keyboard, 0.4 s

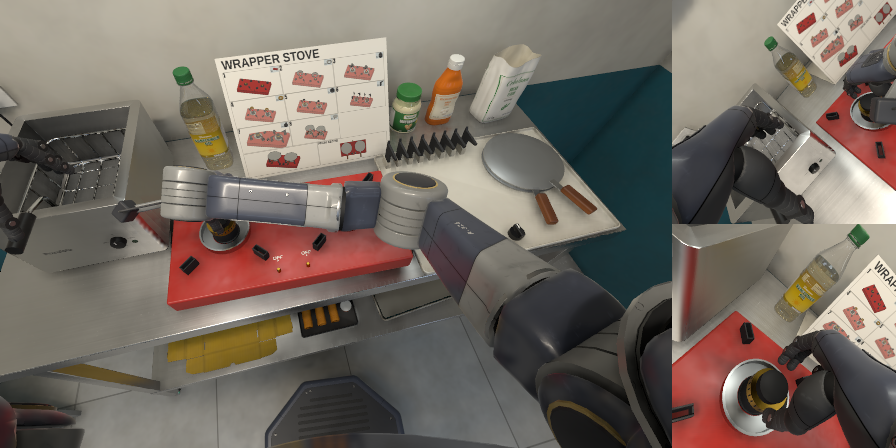R -246 531 364, -2 100 2, -30 -2 95, 57, tips 15 11 125, 23 82 125, 7 83 125, -10 41 66, -22 40 59. L -422 354 270, 0 100 0, -8 0 -100, 96, tips 15 12 123, 21 -106 124, 4 -106 125, -13 -107 122, -28 -104 102. Base. Head -7 57. Camera 665, 0 84 54, 100 0 0

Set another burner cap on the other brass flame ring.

R> d77 r18 s1 e7
